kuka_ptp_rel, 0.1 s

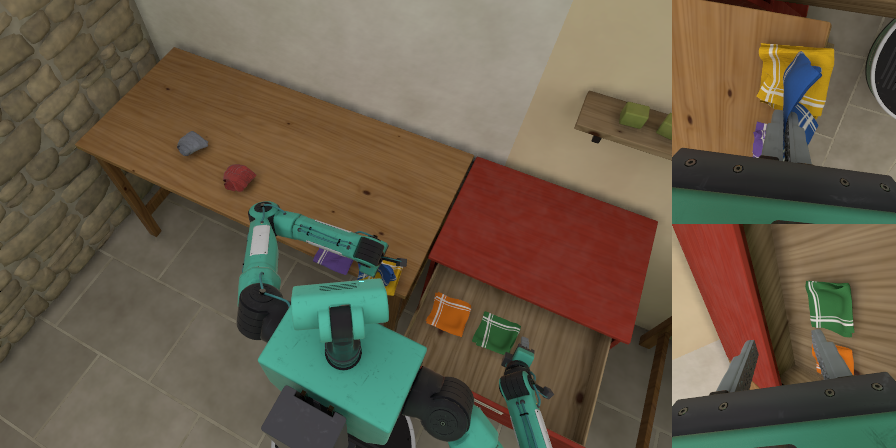R joints -44 59 14 137 15 -46 138, 419 -407 887, 76 1 -65, -65 -1 -76, 60. L joints 62 33 -74 131 51 -105 -3, 456 94 961, 35 0 -94, -94 -1 -35, 3. Torso joints 666. Base. Camera -218 -171 2385, 44 27 -85, 47 -88 -4

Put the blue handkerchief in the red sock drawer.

R: PTP_REL {A1 0.12, A2 -0.12, A3 -0.27, A4 -0.15, A5 -0.20, A6 0.12, A7 -0.02}
L: PTP_REL {A1 0.10, A2 -0.11, A3 -0.41, A4 -0.06, A5 -0.13, A6 0.20, A7 0.25}
L: GRIP(4.9)
SET_torso({t1 1.5})
